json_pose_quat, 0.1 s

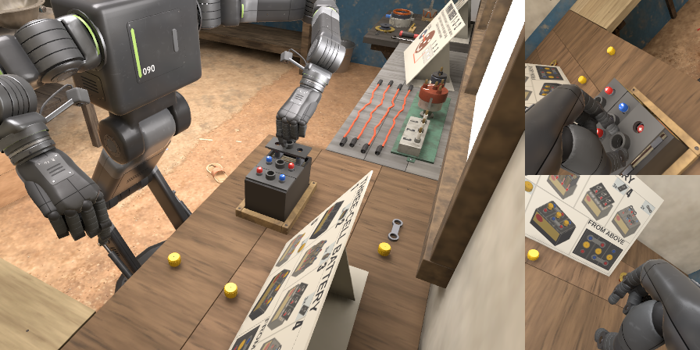R 324 -394 237, 0 0 -100, 100 0 0, 20, tips 15 22 124, 15 72 126, 6 44 74, -10 41 66, -21 39 59. L 369 115 162, 0 1 -100, 9 100 1, 9, tips 15 -29 124, 16 -62 125, 7 -45 63, -10 -43 56, -22 -42 51. Base. Camera 780 -587 671, -46 65 -61, 81 58 2
{"right": {"position": [0.324, -0.394, 0.237], "rotation": [0.001, 0.708, 0.706, 0.002], "gripper": 0.020, "thumb": [0.015, 0.022, 0.124], "index": [0.015, 0.072, 0.126], "middle": [0.006, 0.044, 0.074], "ring": [-0.010, 0.041, 0.066], "little": [-0.021, 0.039, 0.059]}, "left": {"position": [0.369, 0.115, 0.162], "rotation": [0.000, -0.044, -0.999, -0.004], "gripper": 0.009, "thumb": [0.015, -0.029, 0.124], "index": [0.016, -0.062, 0.125], "middle": [0.007, -0.045, 0.063], "ring": [-0.010, -0.043, 0.056], "little": [-0.022, -0.042, 0.051]}, "base": [0.000, 0.000, 0.000]}

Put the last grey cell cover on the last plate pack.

{"right": {"index": [0.015, 0.071, 0.126]}, "left": {"position": [0.370, 0.114, 0.151], "rotation": [0.000, -0.049, -0.999, 0.000], "gripper": 0.000, "thumb": [0.016, -0.045, 0.119], "index": [0.018, -0.046, 0.119], "ring": [-0.011, -0.043, 0.056]}}
